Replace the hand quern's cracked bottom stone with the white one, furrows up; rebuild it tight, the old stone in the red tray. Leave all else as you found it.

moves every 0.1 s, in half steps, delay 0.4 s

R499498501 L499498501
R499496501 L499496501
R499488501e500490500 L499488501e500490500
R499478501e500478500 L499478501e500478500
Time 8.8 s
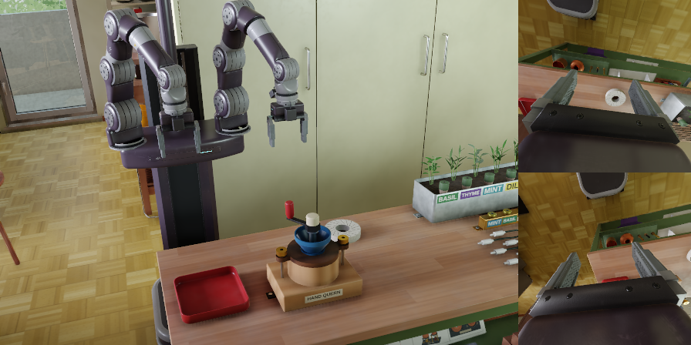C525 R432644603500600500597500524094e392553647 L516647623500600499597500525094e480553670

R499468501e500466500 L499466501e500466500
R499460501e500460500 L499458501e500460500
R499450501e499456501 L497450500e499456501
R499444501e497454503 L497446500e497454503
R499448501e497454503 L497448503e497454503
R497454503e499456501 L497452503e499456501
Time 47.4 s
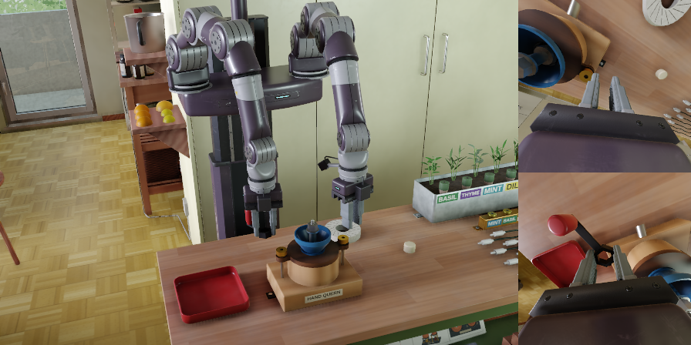C525 R492677535500600500600500505032e480554559 L548665525501600500586499552019e543556571

R472562520500510500500 L489518495499512502500
R487542509500506500500 L498510499
R497524505500504500500
R499514504 L501498504500500500500
R499504502500502500500
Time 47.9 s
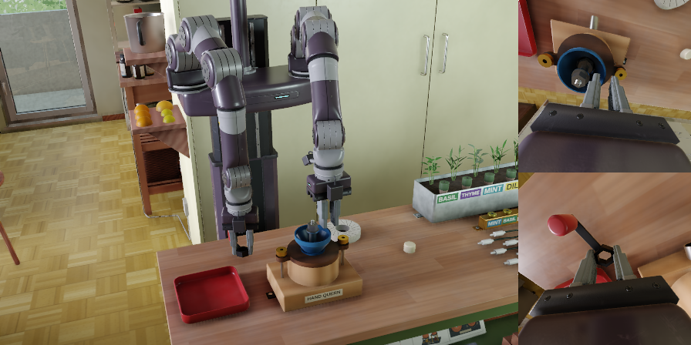C525 R477697545500600500600500493032e474570556 L535661517501600501596499527019e534558570

L499498502
R502498501
R501498502
hold
hold
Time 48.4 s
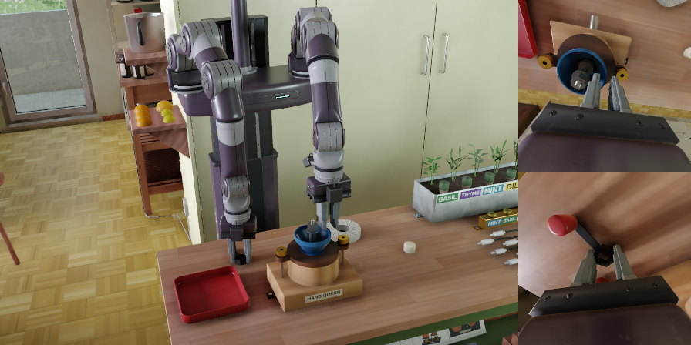C525 R476703546500600500599500489032e472577556 L535662517500600500597500526019e534559569

L501498502
R501498502 L503498505
hold
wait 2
R502498501500500500517 L501506502
R502496501 L501512504
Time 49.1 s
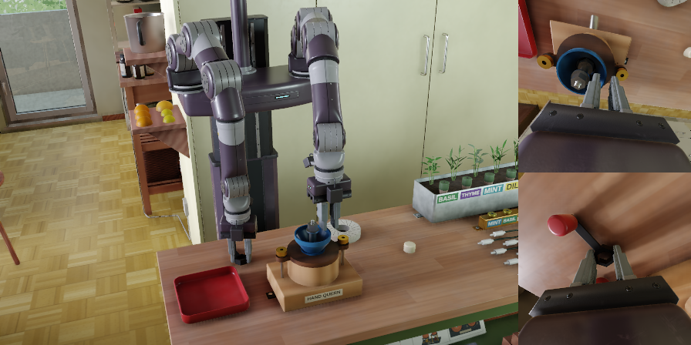C525 R476703546500600500599500489032e473577556 L535662517500600500596500526019e534559569

R499494502 L501516504
L501514502
hold
hold
hold
L499498504500500500481
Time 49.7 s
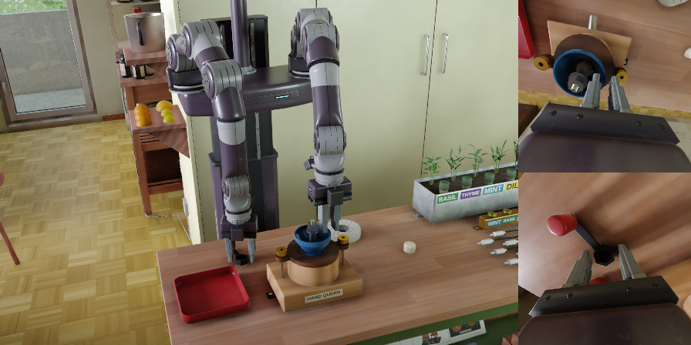C525 R477703546500600500599500489049e473577556 L535664518500600500596500526019e534561569

hold
hold
hold
hold
hold
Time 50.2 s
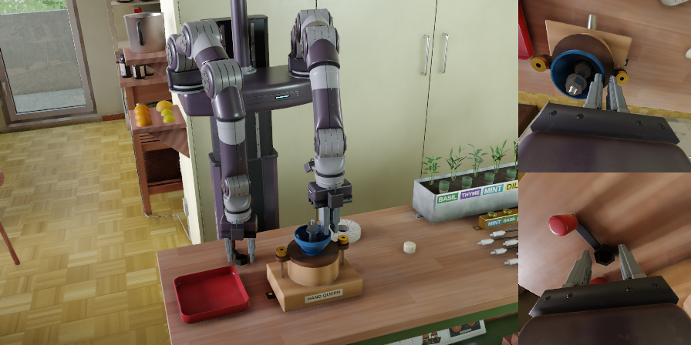C525 R476702546500600500599500489049e473577556 L535666518500600500596500526013e534562569

R499488502498510499500 L499490502
R502476501498522499497 L499480502
R502456499500542500500 L499462502
R503442497502560501500 L501446502
R506436491500566500500 L501434502
R511440488500564500500 L499430502
R512450485500556500500 L499436502
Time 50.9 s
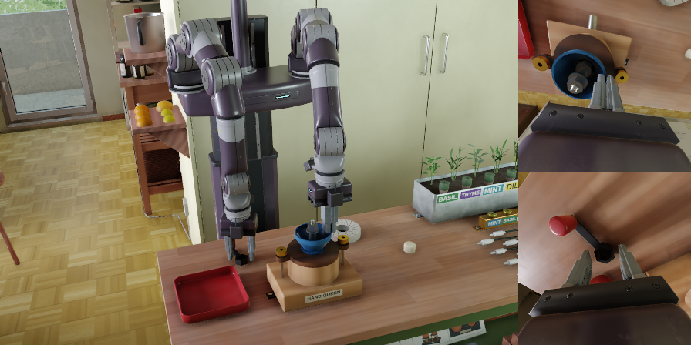C525 R477700546500600499598500482047e473574556 L535664517500600500596500526004e534560569

R511466488502542501497 L501454502500502500500
R510476492502530501500 L503468505500504500500
R508480492500524500500 L505474505500504500500
R508480492499524502500 L505472505500504500500
R508482492499524502500 L504472507500504500500
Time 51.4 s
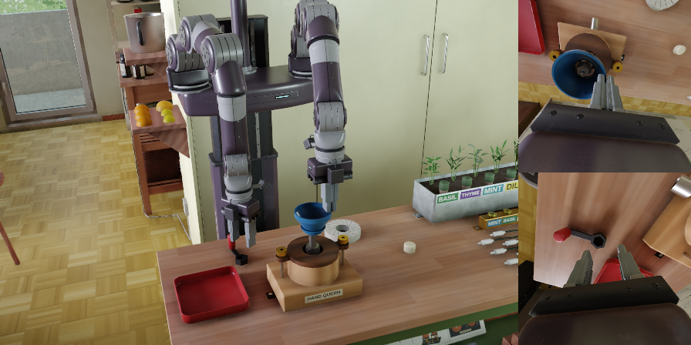C525 R479687543501600499578499438046e475560553 L535650518500600500596500526004e534548572

R508482492499524502500 L502474507500504500500
R515476481499538502500 L515482514500508500500
R528464462499560502500 L535494532500518500500
R538462448500578500497 L554516547499528502500
R546468444500584500500 L566540556499536502500
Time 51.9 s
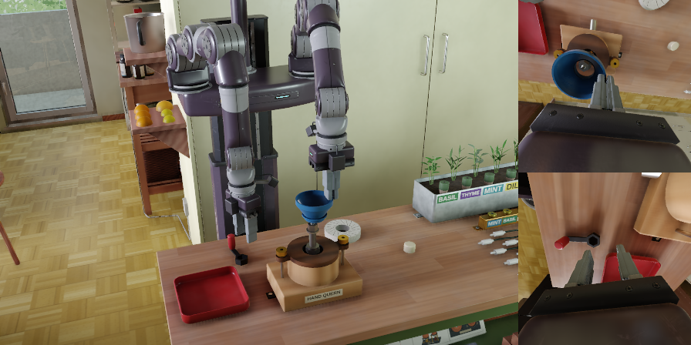C525 R481680540501600500557499418043e476555551 L536641518500600500597500523004e534542574

R548478442500584500500 L569558559500538500500
R547482440500582500500 L569562561500540500500
R545486439498582499500 L567562559500540500500
R545488439498582499500 L567562561500540500500
R541490447498574499497 L567562561500540500500
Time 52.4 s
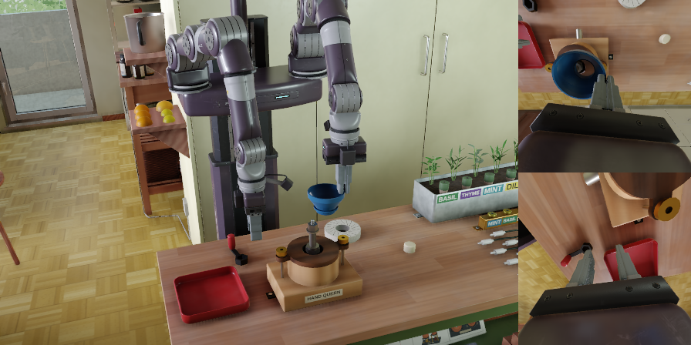C525 R489673530500600500506500400040e478551553 L546644527500600500600500504004e541538577

R533494459498560499500 L567562561500540500500
R521498474498538499500 L567560559500538500500
R507500489499518498500 L567562561501538498500
R500500500501506498500 L567560559499540498500
L565562558500540500500
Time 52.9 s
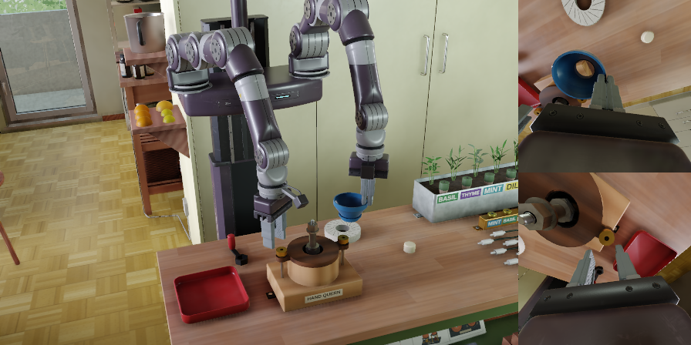C525 R500669514499600500438500421037e481558553 L565661542499600500595501468004e553545578

L564562556500538500500
L558562548500536500500
L542554538498530499500
L522542520499520498500
R496498501 L508528510501512498500
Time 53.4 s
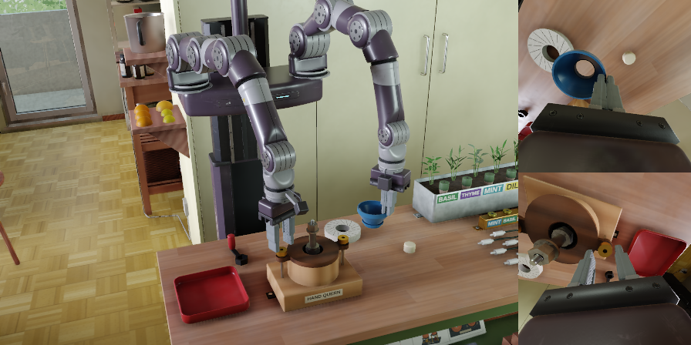C525 R503669510500600501425500434037e481562552 L583678557499600500578501437004e569557582

L499516502501508498500
L498508501500506500500
L498502501500502500500
hold
hold
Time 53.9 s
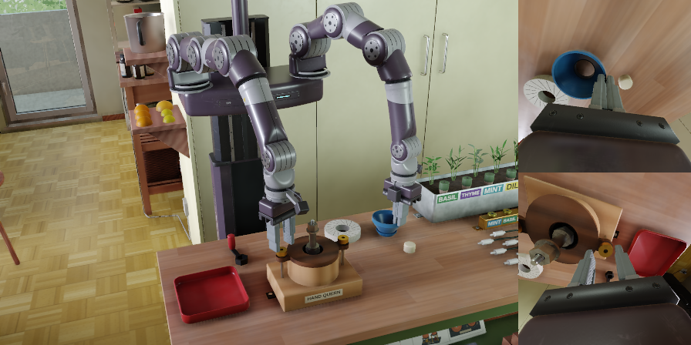C525 R504669510500600500425500434037e481562552 L592691565500600500561500421004e577569586

hold
hold
R498498501
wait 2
R498498501 L498498501500500500514
hold
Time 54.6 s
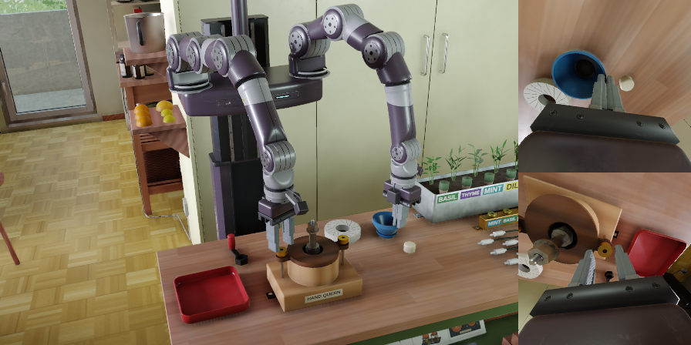C525 R503669510500600500425500434037e481562552 L592692565500600500559500419004e577570586

L498496499
L498492499
L498482499
L494470498500506500503
L479452486500528500500
L462442470500552500503
L441448448500570500500
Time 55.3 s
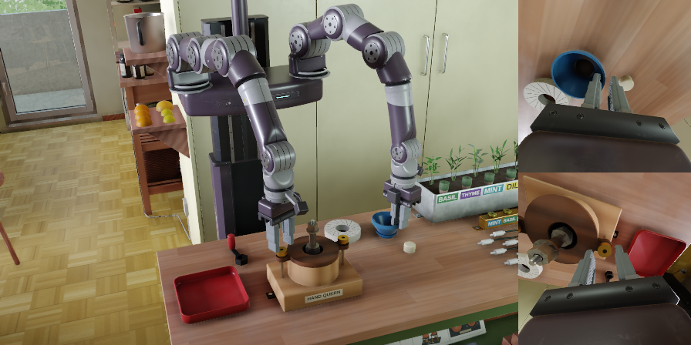C525 R503669510500600500425500434037e481562552 L592692565500600500559500419018e577570586

L426462433499578502503
L418468427499582502500
L418468425499582502503
L416470425499584502500
L418470425499582502504
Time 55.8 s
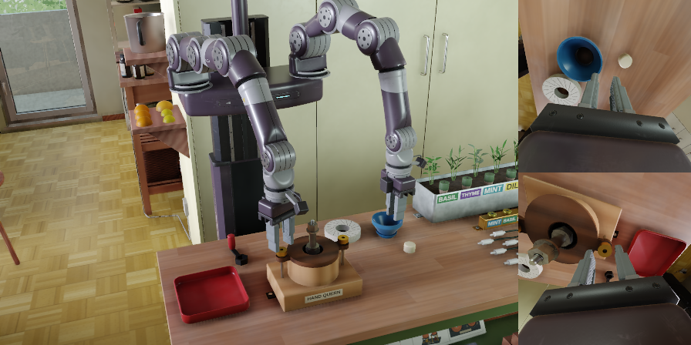C525 R503669510500600500425500434037e481562552 L586681559500600500530500405024e570560583

L416470424499582502500
L418470427499582502500
L423472430498578501500
L432478437498570501503
L450492454499554502500
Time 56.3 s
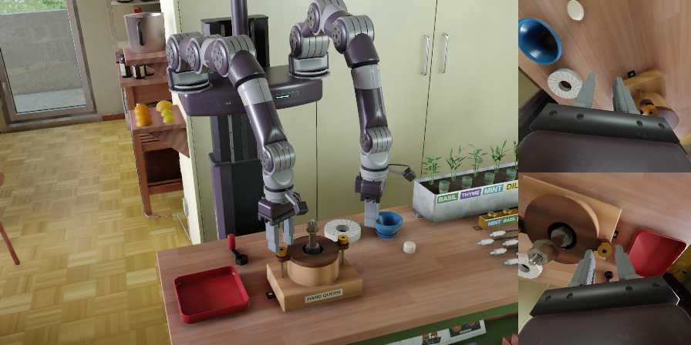C525 R503669510500600500425500434037e481562552 L566674541500600501464501407034e553557575

L468506471499538502500
L485510488499520502500
L494506498498508499500
L499502502
hold
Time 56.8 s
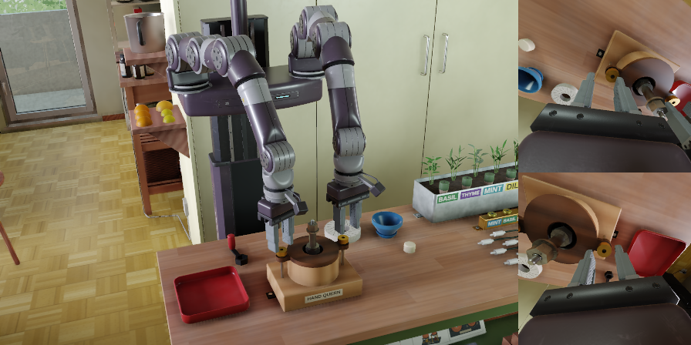C525 R503669510500600500425500434037e481562552 L546667522500600501411500454037e541560570

hold
hold
R499504502 L499504502
R499510502 L501512502499500502500
R499516502 L501516502
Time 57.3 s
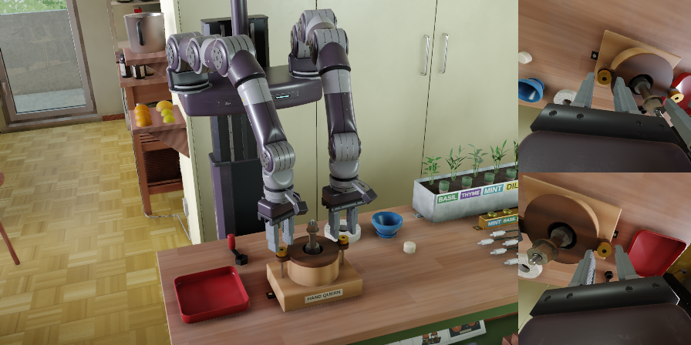C525 R503669510500600500425500434037e481562552 L544669520500600500407500463037e539563569

R499518502 L499518504
R499516502498502499500 L498516501
R499512502 L498514501
R499506504500500500500
L499500502
hold
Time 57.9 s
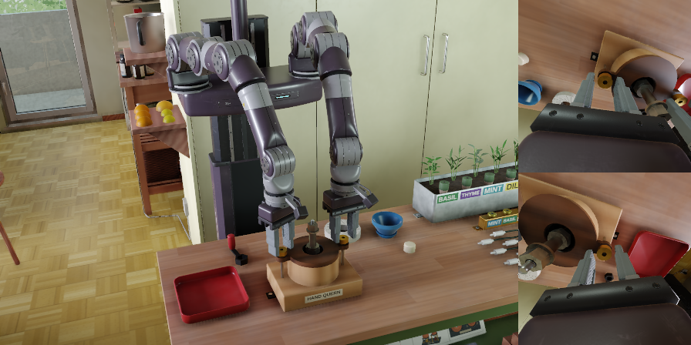C525 R503673510500600501425500434037e481565552 L545673520499600500407499463037e540566569

R498498501500500500479 L499498504500500500480
hold
L499498502
hold
hold
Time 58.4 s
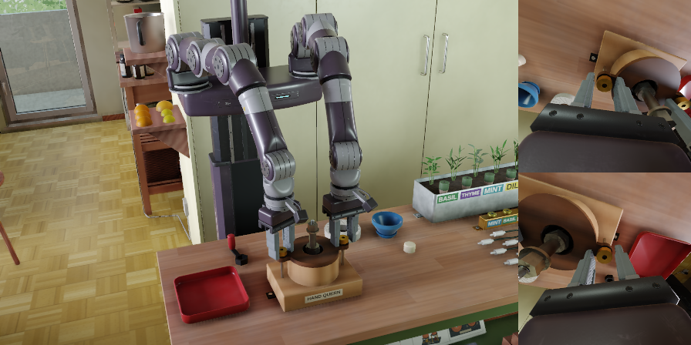C525 R503675510500600500425500434037e481567552 L544675520499600500407499463037e540568569

hold
R498498501500454500500 L499498502500454500500
R498498501500408500500 L499498502501408498500
R499498502498386499500 L499498502501386498500
R499498502498386499500 L499498502501386498500
R499498502500386500500 L499498502501386498500
R499498502500386500500 L499498502501386498500
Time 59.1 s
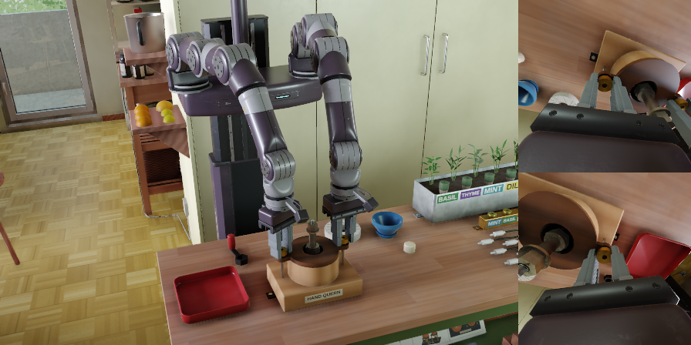C525 R503675510500600500432500426026e481567552 L544675520499600500412499452026e540568569

R499498502500386500500 L499498502501386498500
R499498504500386500500 L499498502501386498500
R499498504500386500500 L499498502501386498500
R499498504500386500500 L499498502501386498500
R499498504500386500500 L499498502501386498500
